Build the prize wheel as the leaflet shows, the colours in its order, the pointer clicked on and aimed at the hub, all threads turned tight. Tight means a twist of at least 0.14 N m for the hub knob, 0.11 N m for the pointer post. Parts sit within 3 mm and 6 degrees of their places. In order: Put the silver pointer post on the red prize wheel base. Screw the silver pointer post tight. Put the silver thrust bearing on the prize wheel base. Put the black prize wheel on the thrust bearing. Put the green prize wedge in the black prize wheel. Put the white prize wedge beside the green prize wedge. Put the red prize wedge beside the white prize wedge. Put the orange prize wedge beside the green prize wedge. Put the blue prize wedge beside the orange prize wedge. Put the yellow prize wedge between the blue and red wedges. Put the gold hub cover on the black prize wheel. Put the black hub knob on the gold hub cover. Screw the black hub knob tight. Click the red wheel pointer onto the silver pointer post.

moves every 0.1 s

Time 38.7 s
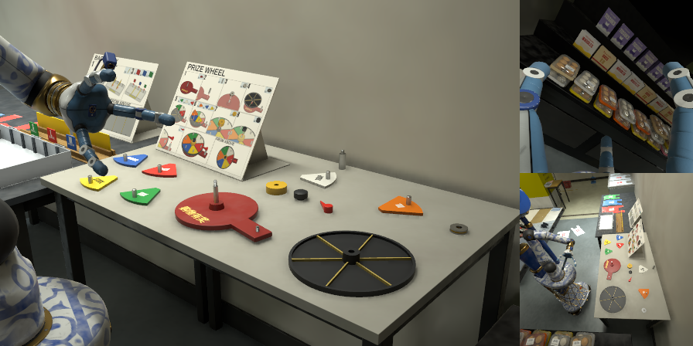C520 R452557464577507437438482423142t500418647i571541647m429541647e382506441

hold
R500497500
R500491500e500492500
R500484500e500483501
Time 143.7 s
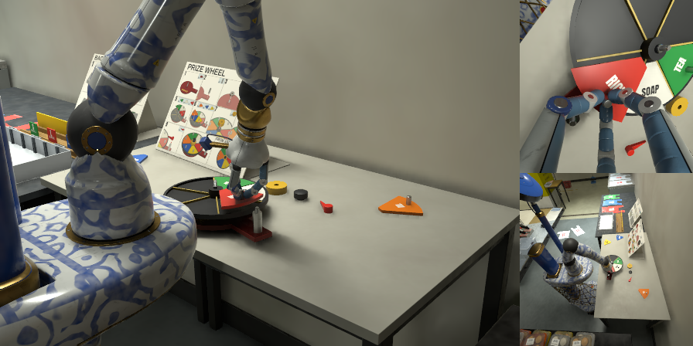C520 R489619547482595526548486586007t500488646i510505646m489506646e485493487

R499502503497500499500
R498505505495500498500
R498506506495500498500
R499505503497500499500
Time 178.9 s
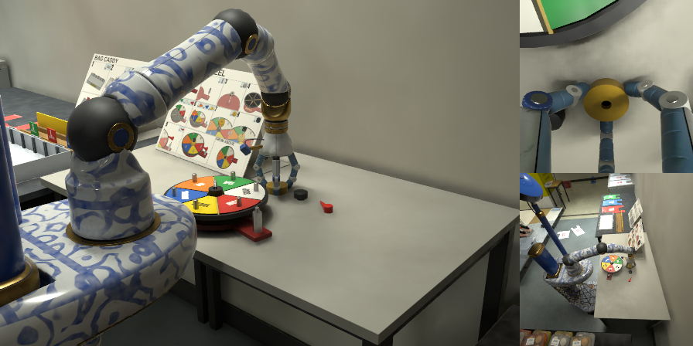C520 R508638604499600500501500600049t500468647i529517646m472517646e489533537

Ri486492495m513492495
R500498500
R500491500
R499481499500501500500
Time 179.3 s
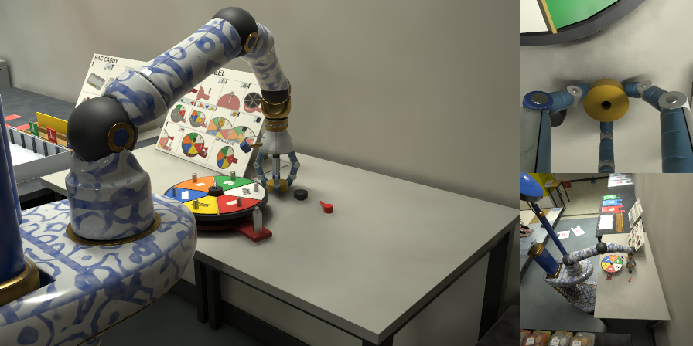C520 R508636604499600500501500600048t500469646i528517646m472516646e489532537

R497466497500504500500
R493455493500506500500
R484452485500508500500e490460480
R475457476499509500500
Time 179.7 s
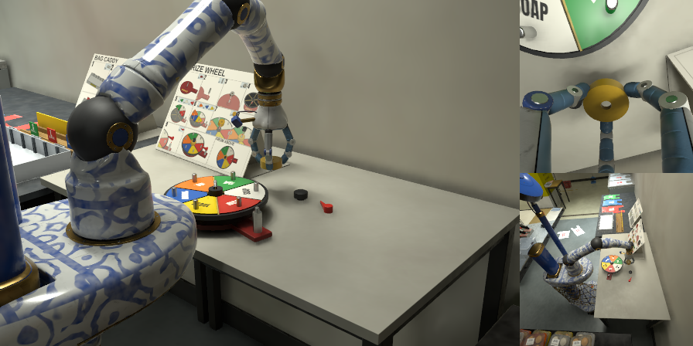C520 R503618599499600501511499599048t500469646i528517646m472516646e486519531

R467469468499510501500
R461481463500510501500
R458491461500510501500
R458497461499510501500
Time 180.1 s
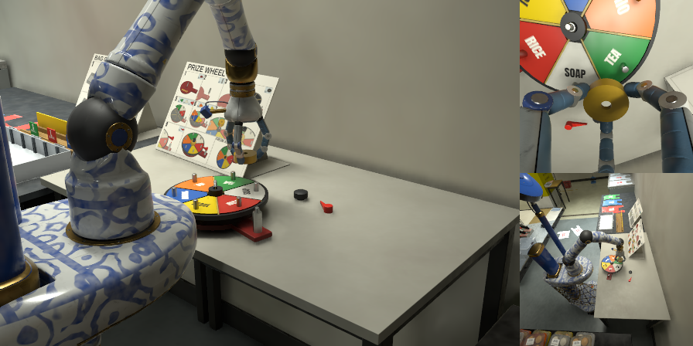C520 R489611585500600502524499597048t500469646i528517646m472516646e476501520

R459501461499509501500
R462503464499507501500
R472506474499505501500
R483508485499503501500
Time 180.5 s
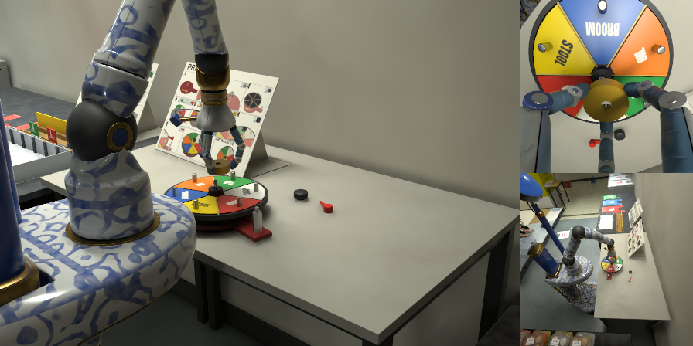C520 R474612570500600501534499594048t500469646i528517646m472516646e467492513

R493506493
hold
hold
hold
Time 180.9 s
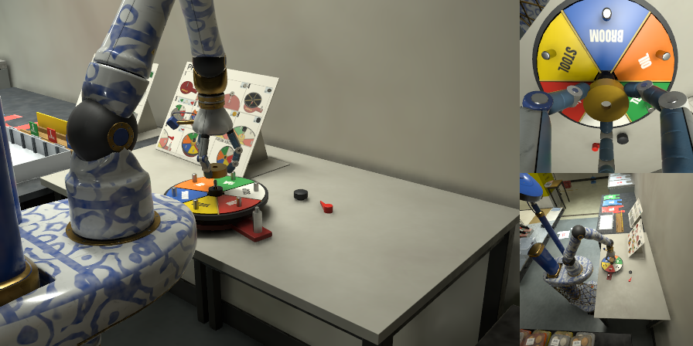C520 R472613569499600500535500594048t500469646i528517646m472516646e466492513

R499501500
R499503500
R499505500i488491496
R499505500
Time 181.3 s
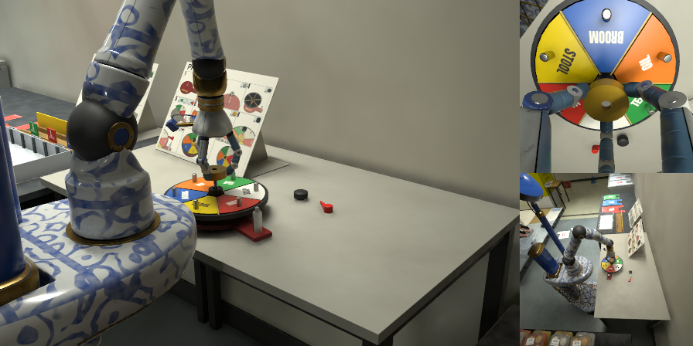C520 R472615569499600500535500594048t500469646i528516646m472516646e467492513

R500505500
R500506500
R500506500
R500505499
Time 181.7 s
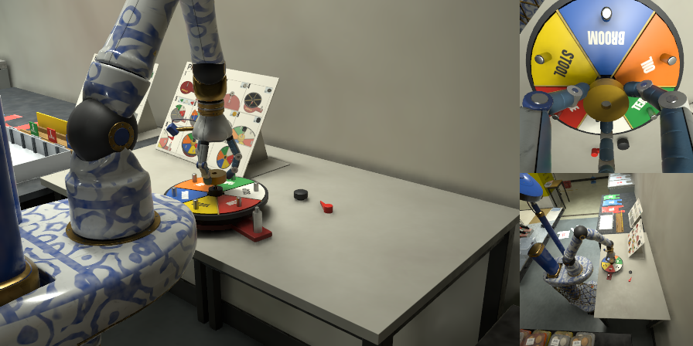C520 R472617569499600500535500594048t500469646i529516646m472516646e467494515

R500505500
R500505500
R500505500
R500506500
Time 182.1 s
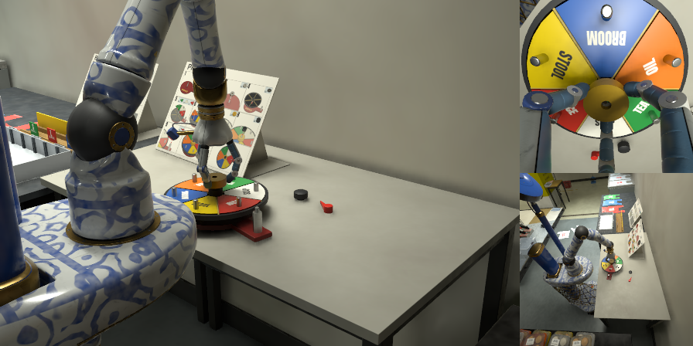C520 R472620568499600500535500594048t500469646i529516646m472516646e468495516

R500506500
R500505500
R500505500
R500505500
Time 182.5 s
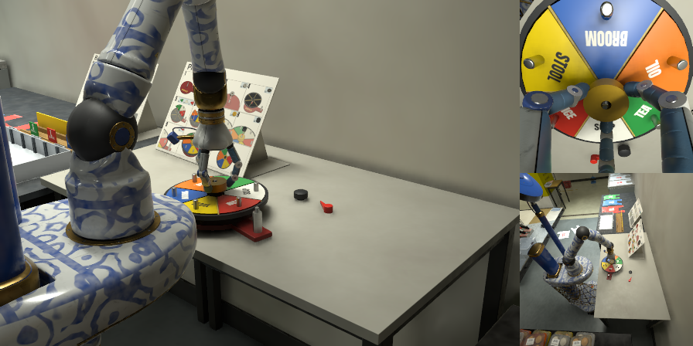C520 R472623569499600500535500594048t500469646i529516646m472516646e468496518

R500505500
R500506499
R500506499
R500506500
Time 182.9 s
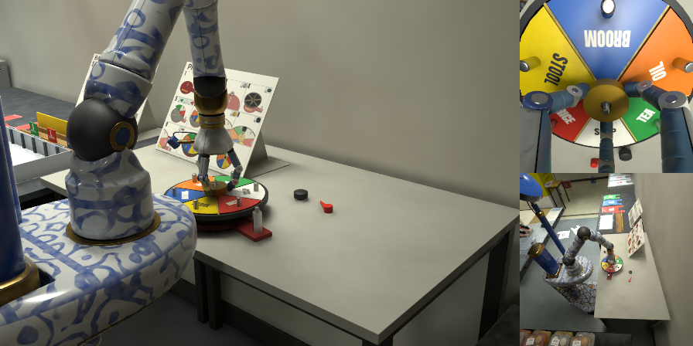C520 R472625568499600500535500594048t500469646i529516646m472516646e469497520

R500504500
Ri487492496m512491496
R500500500
hold
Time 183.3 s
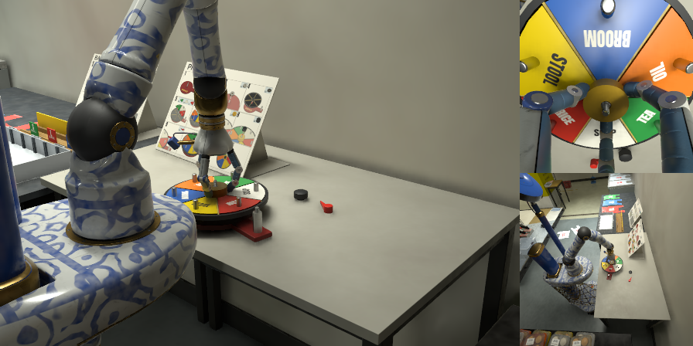C520 R472625568499600500535500594048t500469646i528516646m472516646e469497520

R500500500
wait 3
Rt500506498i494496498m506496498
R500499500t500499500i499500500m501500500
R500498500i501500500m499500500
R500496500t500499500i501501500m499501500
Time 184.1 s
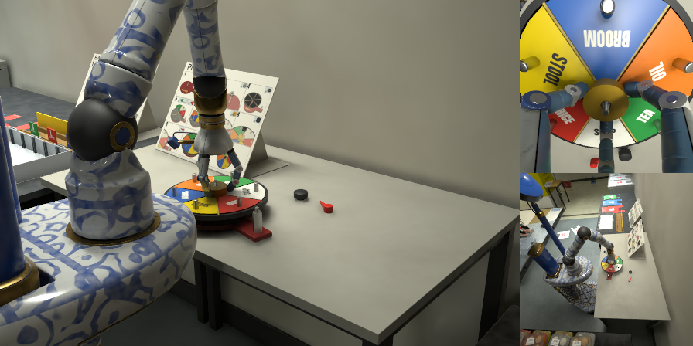C520 R472625568499600500535500594052t500467646i529517647m470517646e469497520

R500491500t500498500i502501500m498501500
R502485501500497500500t500498500i502501500m498501500
R515479506500485500500t500491500i507504500m493504500
R531477512500473500500t500491500i507504500m493504500
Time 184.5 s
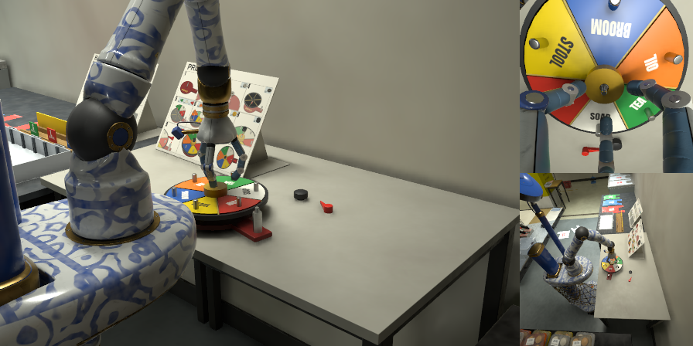C520 R476617570499600500521500598062t500461646i534519647m466519647e470495516

R545485517499463500500
R552495520499457499500m497502500
R555500521500454499500
R554502520500453499500
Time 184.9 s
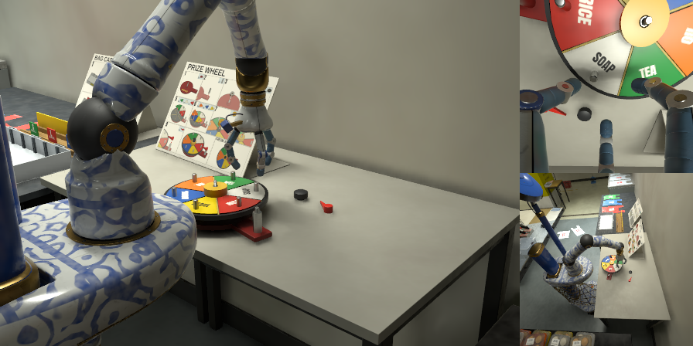C520 R498615579499600500458500591071t500457646i537522647m462522646e483503515

R554506520500453499500
R553512520500453499500
R548524518500457499500
R539533515500463499500
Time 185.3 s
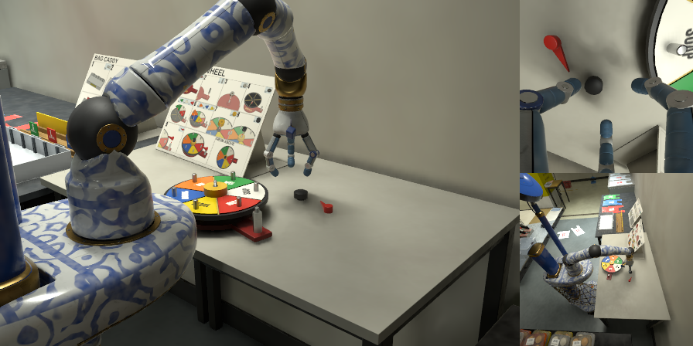C520 R519622588499600499411500545071t500457646i537522647m462522646e498519518

R523531509500474499500
R509523504501486498500
R501512501501494498500
R500504500
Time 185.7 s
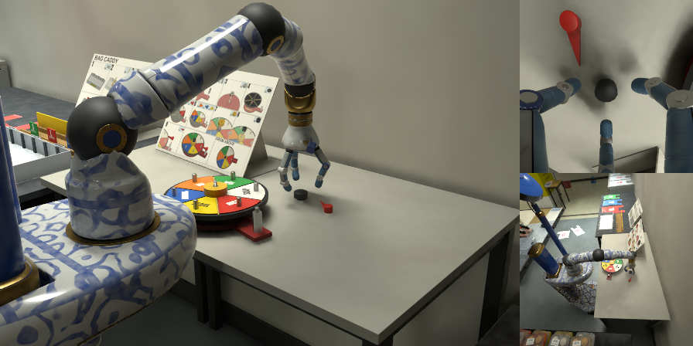C520 R523630590500600499404500527071t500457646i537522647m462522646e502529521

hold
R500500500500500500500
hold
hold
R500505501t500503500i498499500m502499500
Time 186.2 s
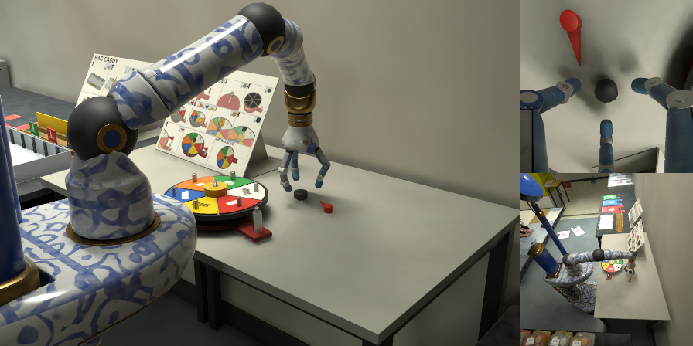C520 R523630590500600499404501527071t500457646i537522647m462522646e502529521

R500510502501500501500t500505500i496498500m504498500
R500513502
R500513501t500505500i496497500m504498500
R500511500500500500500t500505500i496497500m504498500
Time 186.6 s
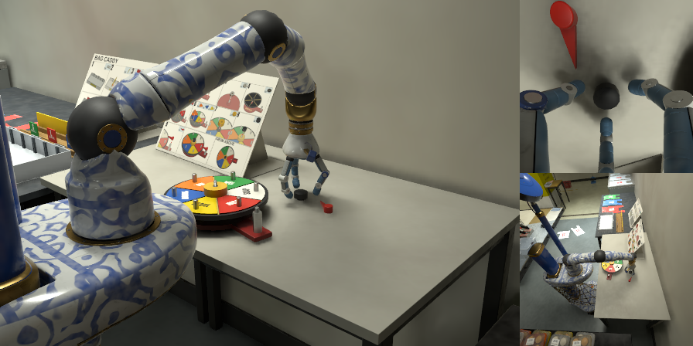C520 R523636590499600500404499527061t500462646i533519647m466520647e503533523

R499509500i496497500m504497500
R499505500t500501500i498499500m502499500
Rt500505499i493496498m507496498
Rt500501500i498499500m502499500
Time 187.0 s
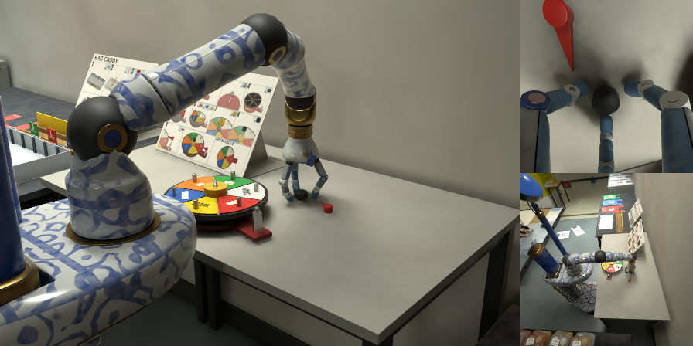C520 R523638590499600500404499527050t500467646i528516646m471516646e503534523

Rt500505499i494497499m506496499
Rt500501501i500500501m500500501
Rt500504501i497498501m503498501
Rt500503501i497498501m503498501
Rt500505500i496498500m504498500
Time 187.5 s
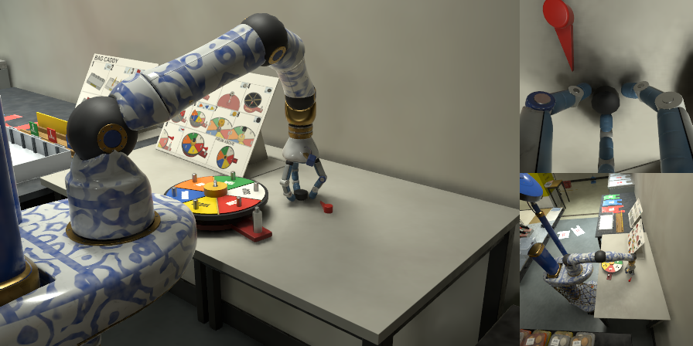C520 R523637590499600500404499527042t500471647i525514647m474515647e503534523

Rt500506500i495497500m505497500
Rt500506500i495497500m505497500
Rt500505500i495498500m505498500
Rt500501500i499500500m501500500
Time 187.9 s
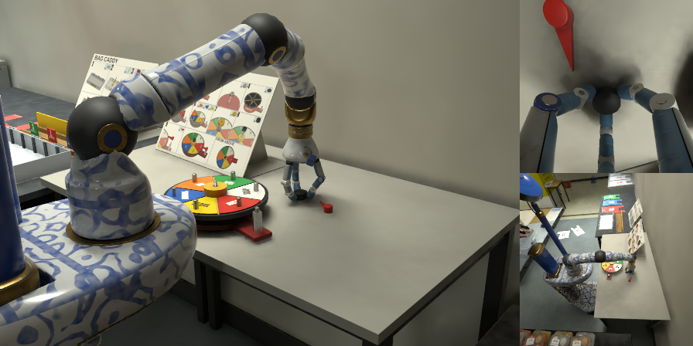C520 R523637590499600500404499527032t500477647i521512647m479512647e503534523

Rt500506498i493496497m507496497
Rt500511495i487492493m513492493
R500499499t500514494i483490491m517490491
R500491499500499500500t500513494
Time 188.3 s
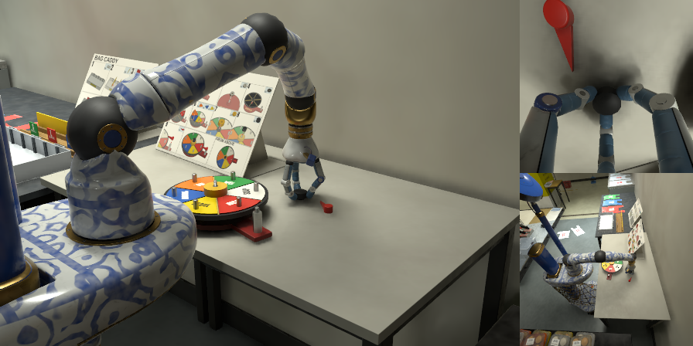C520 R523637590499600500404499527029t500478646i520511646m480511646e503534523

R499480500500496500500
R495465498500487500500e499482488
R488453495500478500500
R475451489499469501500
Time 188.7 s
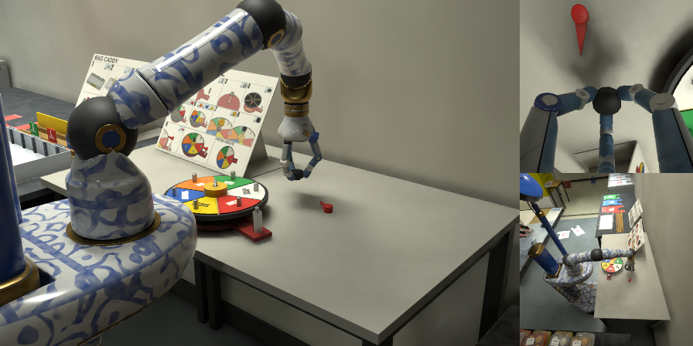C520 R519621589500600500400500503029t500478646i520511646m480511646e502526518

R462458485499464501500
R452472481499461501500
R446483479499459501500
R442492477499458501500e493480482
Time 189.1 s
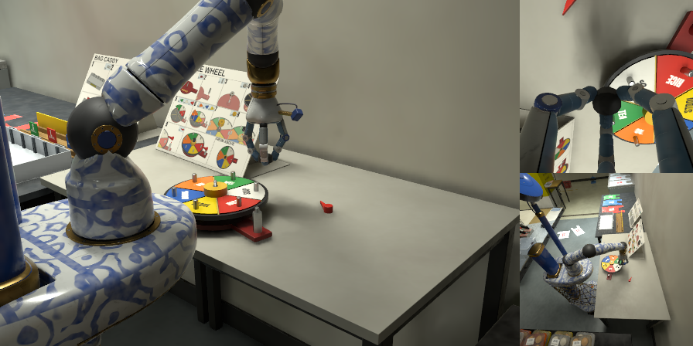C520 R498610580500600500415500447029t500478646i520511646m480511646e497512509

R441498477499460501500e494485485
R444501478499465501500
R448503480499470501500
R462506485499479501500
